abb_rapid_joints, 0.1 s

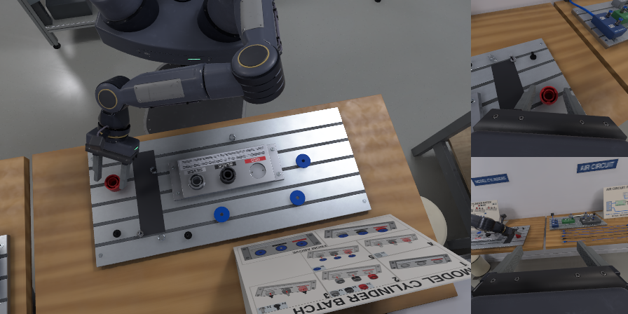R joints 91 1 -4 108 63 97 47, 237 -498 274, 91 30 -30, 31 -95 -2, 110. L joints 1 75 53 95 57 -66 91, 567 -93 43, 68 -14 -72, -20 -98 0, 56. Torso joints 534. Base. Camera 759 202 876, -32 1 -95, -10 99 4
T_ROB_R: MoveAbsJ [91.2,0.7,-4.0,107.8,63.4,97.3,46.8], vmax, fine, tool0;
T_ROB_R: g_MoveTo 110.0;
T_ROB_L: MoveAbsJ [0.7,75.2,52.5,94.5,56.5,-66.1,90.7], vmax, fine, tool0;
T_ROB_L: g_MoveTo 55.7;
Set_torso [533.9];
Set_base [0.0,0.0,0.0];

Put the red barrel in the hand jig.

T_ROB_L: MoveAbsJ [-0.3,76.9,51.2,93.7,54.8,-67.9,94.2], vmax, fine, tool0;
